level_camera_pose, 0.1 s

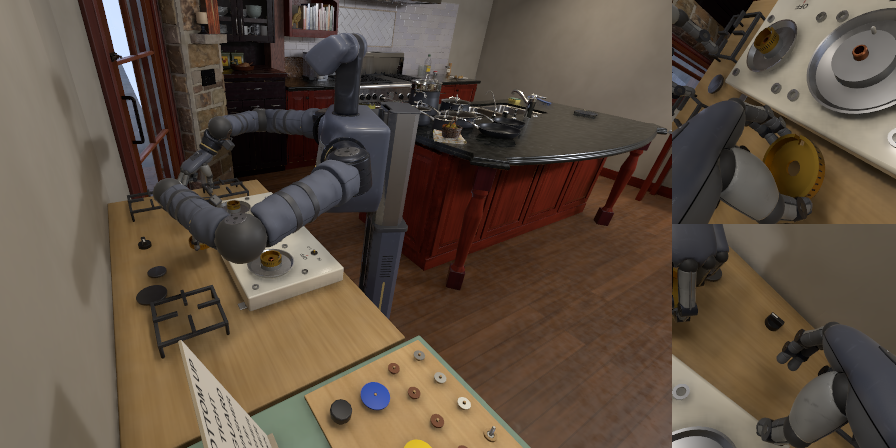R -428 504 1041, 0 100 0, -78 0 -63, 60, tips 15 9 125, 23 84 126, 7 84 125, -10 40 66, -21 39 59. L -369 570 865, 0 100 0, 1 0 -100, 62, tips 15 -7 125, 24 -84 126, 6 -84 125, -10 -40 59, -21 -40 53. Base. Camera 645, 3 50 87, 100 -5 0
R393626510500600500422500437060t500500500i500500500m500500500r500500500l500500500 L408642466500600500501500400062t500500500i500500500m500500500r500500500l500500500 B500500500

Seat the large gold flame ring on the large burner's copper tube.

L418638472501600500493500400047t501481499i499510500m500508498r500499499l500500499
